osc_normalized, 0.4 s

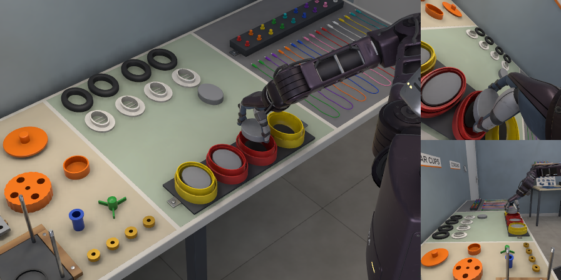R 318 -463 75, 0 0 -100, 68 -73 0, 69, tips 12 -3 105, 20 79 107, 5 79 105, -9 34 52, -18 33 47. Base. Camera 311 667 1061, 7 -74 -67, -100 -9 -1

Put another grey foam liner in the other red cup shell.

[-0.004, 0.020, -0.030, 0.002, 0.000, -0.014, -0.61, 0.000, 0.000, 0.000, 0.000, 0.000, 0.000, 0.000, 0.000, 0.000, 0.000, 0.000, 0.000, 0.000, 0.000, 0.000, 0.000, 0.000, 0.000]
